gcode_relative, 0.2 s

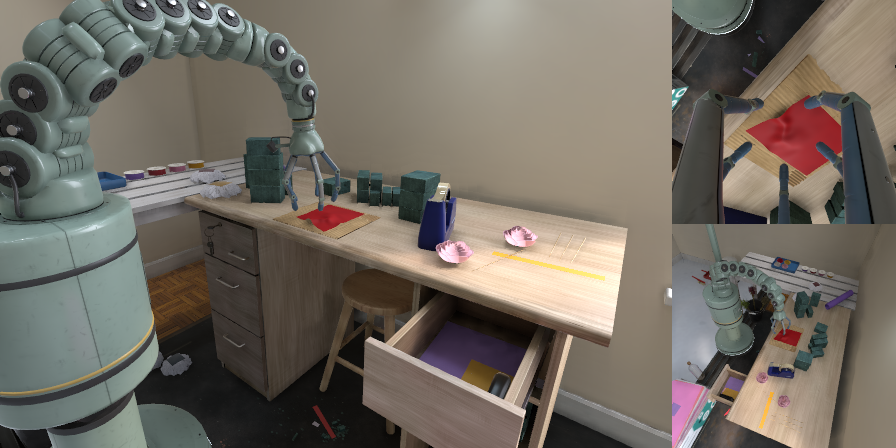R 588 -113 229, 12 -2 -99, 98 -15 12, 104, tips 0 -58 192, 55 -18 192, 34 47 192, -34 47 192, -55 -18 192. Camera -151 -786 523, 74 58 -34, 62 -78 0

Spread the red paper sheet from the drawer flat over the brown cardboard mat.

G91 G1 X4.5 Y-0.2 Z3.0 A0.3 B2.3 C0.2 S104.5
